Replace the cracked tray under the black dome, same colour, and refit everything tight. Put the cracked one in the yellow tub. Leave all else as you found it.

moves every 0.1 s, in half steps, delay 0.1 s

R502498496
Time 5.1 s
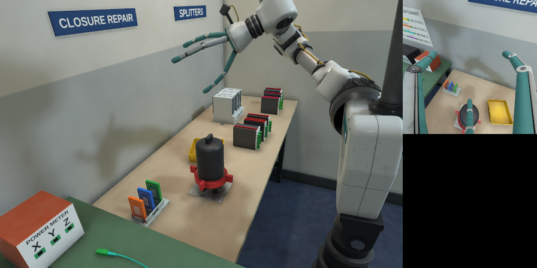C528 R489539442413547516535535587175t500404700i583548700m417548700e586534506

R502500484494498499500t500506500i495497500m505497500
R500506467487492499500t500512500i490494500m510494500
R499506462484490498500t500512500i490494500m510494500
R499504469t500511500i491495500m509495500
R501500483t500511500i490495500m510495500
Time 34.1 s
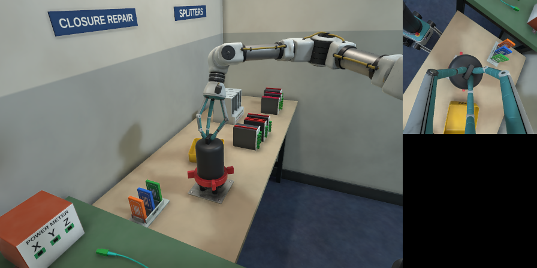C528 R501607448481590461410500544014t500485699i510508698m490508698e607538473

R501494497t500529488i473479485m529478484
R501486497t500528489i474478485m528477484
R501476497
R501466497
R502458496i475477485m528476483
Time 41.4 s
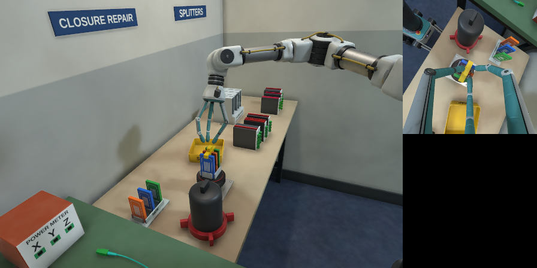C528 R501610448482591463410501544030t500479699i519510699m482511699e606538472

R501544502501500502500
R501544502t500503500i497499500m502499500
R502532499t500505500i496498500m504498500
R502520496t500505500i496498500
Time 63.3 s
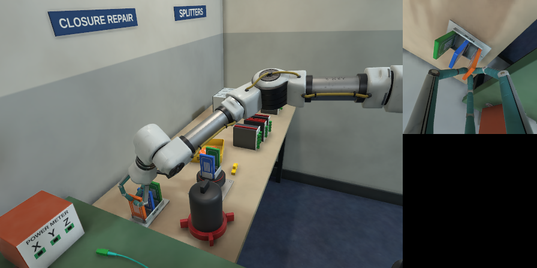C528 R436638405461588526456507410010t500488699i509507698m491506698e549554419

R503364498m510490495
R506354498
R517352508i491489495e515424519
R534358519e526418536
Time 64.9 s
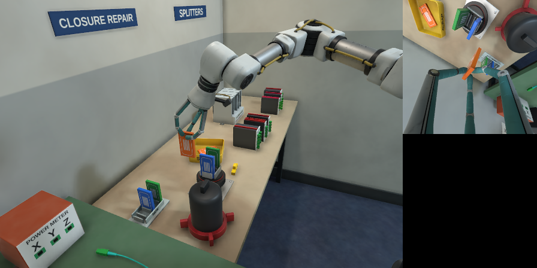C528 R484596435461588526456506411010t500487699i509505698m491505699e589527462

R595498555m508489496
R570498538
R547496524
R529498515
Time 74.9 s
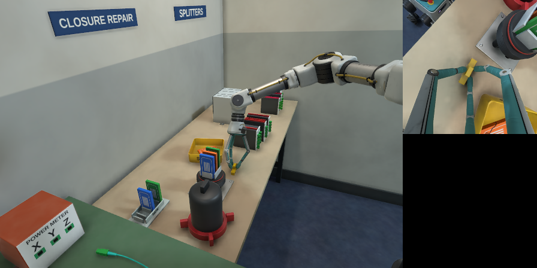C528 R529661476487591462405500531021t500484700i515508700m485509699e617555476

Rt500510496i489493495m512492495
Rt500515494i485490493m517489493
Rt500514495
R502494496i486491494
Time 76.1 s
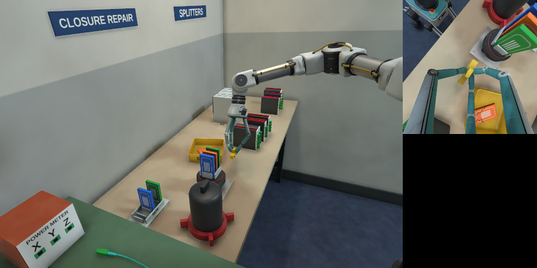C528 R528640476486592462406500534010t500486699i508508697m495508697e623547477

R474372467499508498500e495458496
R456384450499508498500
R437410432499508498500
R421434415500508500500t500514495i492487495m503489497
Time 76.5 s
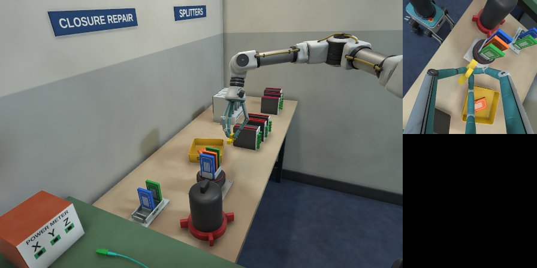C528 R525620473485591463407500538010t500486699i508507697m495507697e625540477

R413462406500508500500e434480483
R408480402498508501500e423484481
R415492410498508501500i493487496m502490498
R427498421
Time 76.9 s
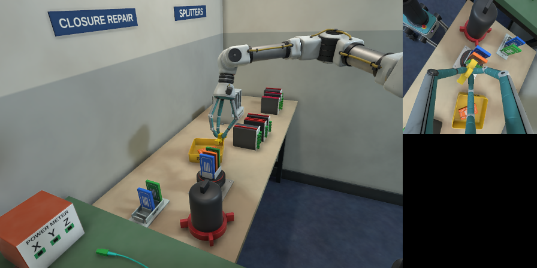C528 R512612460483591463409500542010t500485699i508507697m495507697e615536475

R447498441
R467498460
R483498478501502502500
R492498488
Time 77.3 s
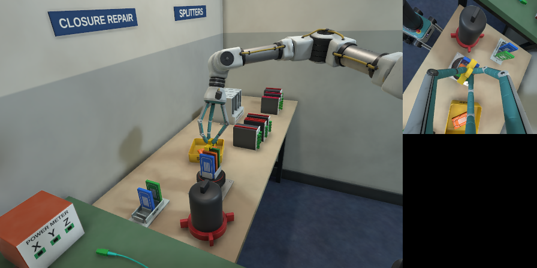C528 R502612449482591463410501544010t500485699i508507698m494507697e607535472

hold
Rt500515495i494486496m501490498
hold
hold
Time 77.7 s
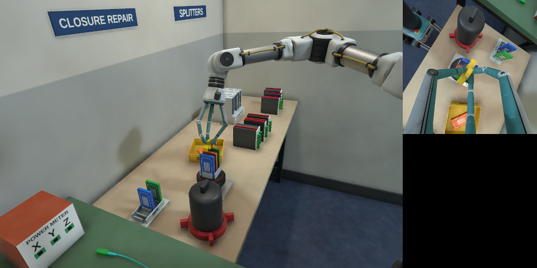C528 R501612449482591464411500545010t500485699i509506698m494507697e606535472

R499502491510492501500
R496510483520486501500
R496514479525482503500
R495518482525484503500m500489498
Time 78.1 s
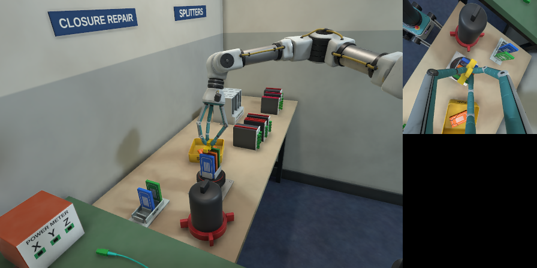C528 R501613448483593468409497541010t500485699i509506698m494507697e605535472

R500516488
R501514494
R504510502501498502500
R506508506497500502500
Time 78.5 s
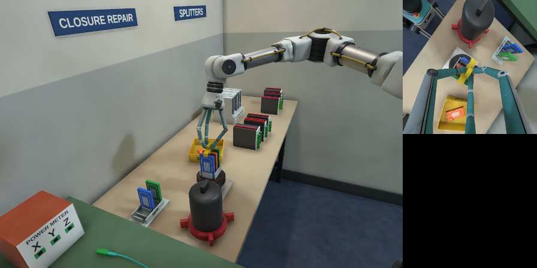C528 R500616447484595475407493535010t500485699i509506698m494506697e603534471

R507508507492500503500
R506508506489500505500
R504514502t501516495i494487495m499489498e508512505
R501516497493500504500
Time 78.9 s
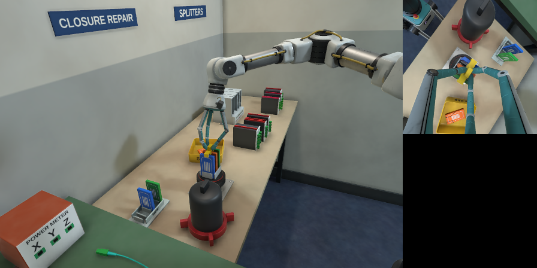C528 R501618448482594471407493535010t500485699i509506698m494506697e605536472

R500522496
R501522494
R500524496
R501524497
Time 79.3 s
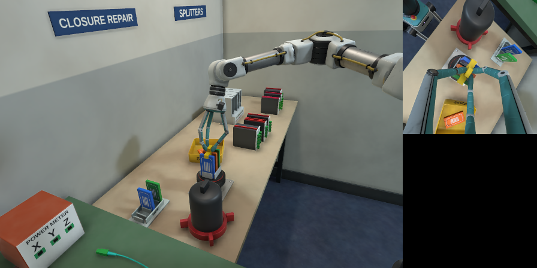C528 R501619448480593469407492536011t500485699i509506698m493506697e606537472

Rt500515496i488492495m509493496
hold
hold
hold
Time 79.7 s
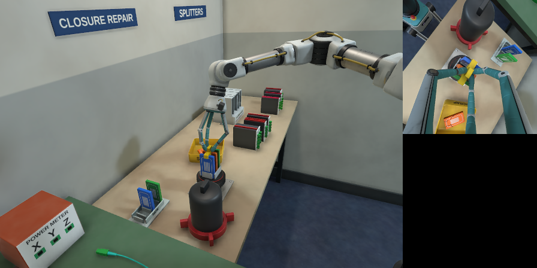C528 R501620448480593469407492536010t500487698i508508698m495508696e605537472

hold
R501512497
R501504497t500509498i492492497m505493498
R501502497t500503499i497497499m502497499
R501500497502500499500t500499500i501500500m499500500
Rt500499500i501501500m499501500
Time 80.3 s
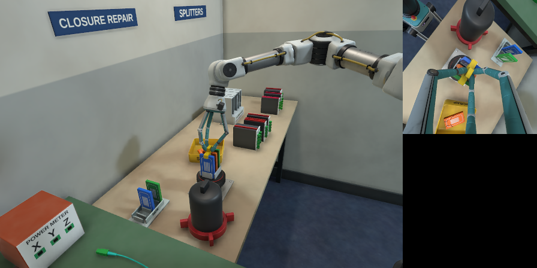C528 R501619448481593469407492536010t500487698i508509698m495508697e605537472

R502494496t500498500i502501500m498501500
R501470494t500498500i502501500m497502500
R501444490500502500500t500496500i503501500m496502500
R497430459496504500500e498474497
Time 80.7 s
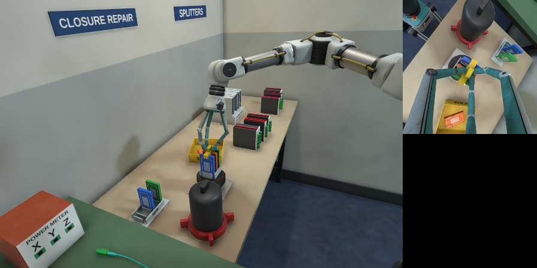C528 R501619448481593469407493536014t500485698i509510698m494509696e606537472

R493434423492506498500t500498501i505501501m494501502e490472492
R489460388491506497500t500498501i505500501m493500502e478478488
R487484366491506497500t500498501i505500501m493500502e467488486
R485502355491506497500i503500501m495500502e463492483
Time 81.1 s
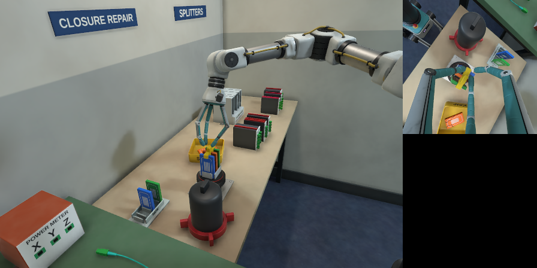C528 R500610439481592467408494538024t500481699i515511699m487511698e605532471

R486508354491508497500i502500501m497500501e459494481
R486510354489508498500e456500481
R488514360489508498500t500499501i501500500m499500500e455500479
R488518386
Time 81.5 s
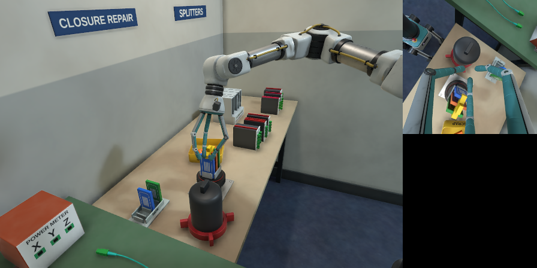C528 R497610417481591464409498542029t500479699i518511700m482511699e598531468

R490524418
R493520452
R498514475
R500506488
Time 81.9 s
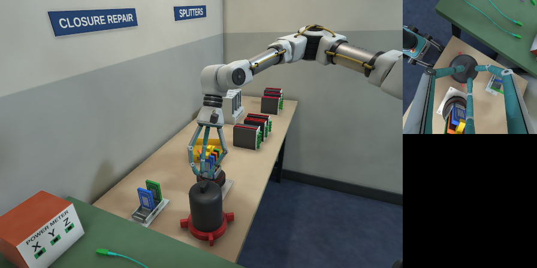C528 R495613403481590461410500544030t500478700i518511700m482511700e592531465

hold
hold
hold
R501498497
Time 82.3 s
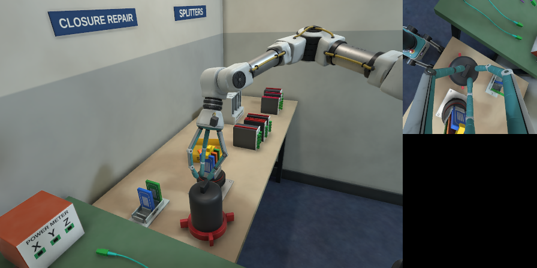C528 R495615401481590461410500544030t500478700i518511700m482511700e592532465

hold
R502500496
R503516493500502500500
R505532492
R505544492
R504546495t500504500i498498500m502498500
R502534496t500506500i496497500m504497500
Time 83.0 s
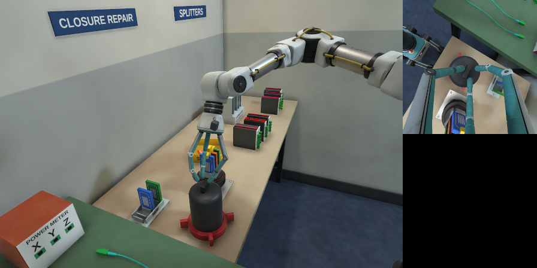C528 R495617401481590461410500545030t500478700i518511700m482511700e592533465

R502520496t500506500i496497500
Rt500505500i495498500m504498500
Rt500501500i499500500m504497500
Rt500512496i486492495m513492495
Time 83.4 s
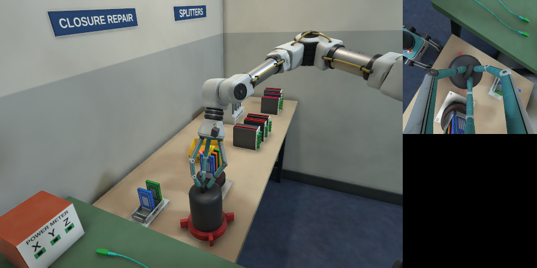C528 R496623400480590461411500545022t500484700i515509700m485509700e591535465

R501502497t500523490i473483487m526484487
Rt500531486i464478480m535478480
Ri468478482m532478482
R501494497i470477483m530477483
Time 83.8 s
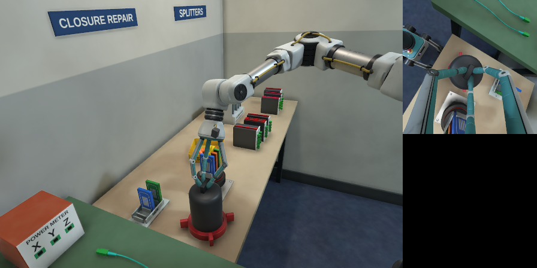C528 R496623400481590461411500545014t500486699i510508698m490508698e591536465

R501472497m529476484
R501442497i469478483m531478483e510476501
R501404497e511458498
R501378497e518448498
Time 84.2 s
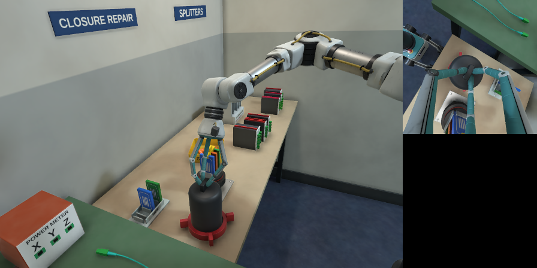C528 R496621400481590461411500545012t500487698i508509698m491508698e592535465

R501360497e516444495
R502356499i473478484m527478484e515444493
R502354499e515442490
R503352501
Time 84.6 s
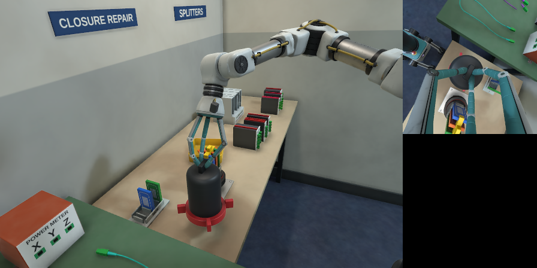C528 R495601401480590461411500545010t500487698i506509697m494509697e594526465

R504354509
R504358524
R507372551i474477484m526477484e518464495
R510392577e525476503
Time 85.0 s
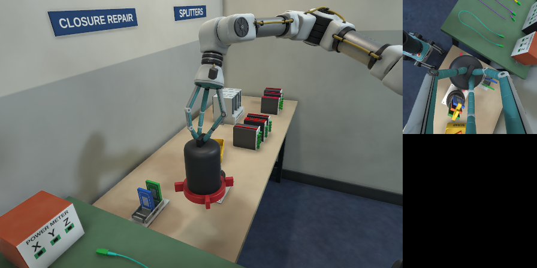C528 R496579402480590461411500545010t500487698i506509697m494509697e596518463

R515424604e531490511
R517454622e534508519
R518478634499500498500i474476484m526476484e530518521
R518492638e525522520
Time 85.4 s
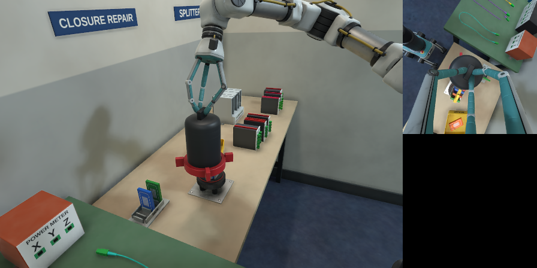C528 R497566416480590461411500545010t500487698i506509697m494508697e600515464

R518500634e521524517
R517502625e516522514
R513502601i475475484m525476484e508518509
R510500574e503512505
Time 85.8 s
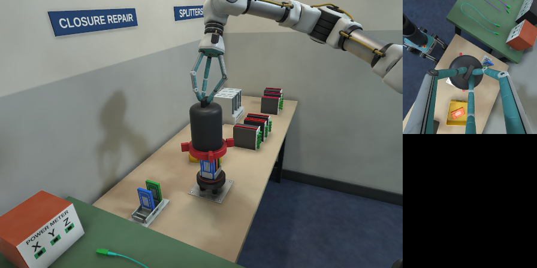C528 R500565438481589460410501545010t500486698i506508697m494508697e604518467

R508500542e501504502
R504498521
hold
Ri471480483m528480483
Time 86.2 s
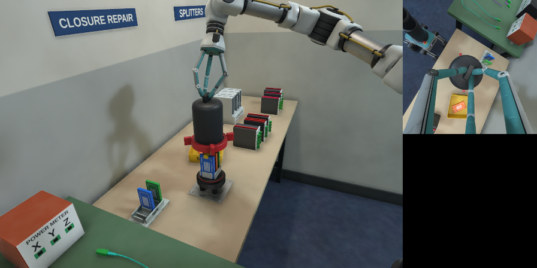C528 R501566448481590460410501545010t500486698i506508697m494508697e605519467

hold
hold
hold
hold
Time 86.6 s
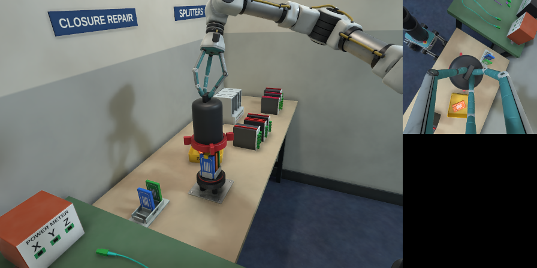C528 R501566448481590460411501545010t500487698i506508697m494508697e605519467

Ri472478483m528478483
R502504496
R503520493
R505544492
R503568493
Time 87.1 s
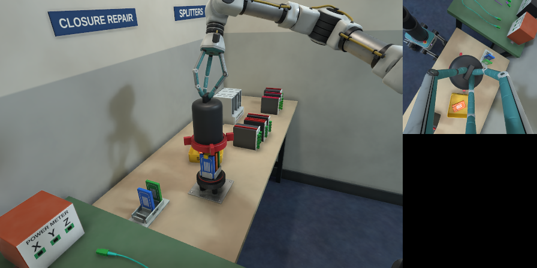C528 R501567448481590460411501545010t500487698i506508697m494508697e605519467

R504586495
R502596496
R502600496e509540513
R502602496e508538512
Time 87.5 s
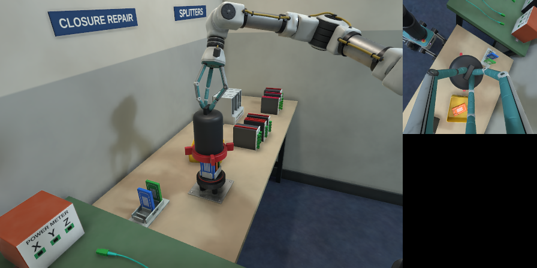C528 R501577448481590460411501545010t500487698i506508697m495508697e606525470

R502596496501500502500
R502586496
R502570496
R502554496
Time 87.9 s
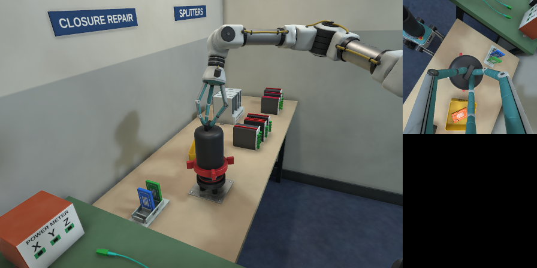C528 R501595448481590460410501545010t500487698i506508697m494508697e607530471

R502542496i473477483
R502534496
R501532497
R501532497i472479483m528479483
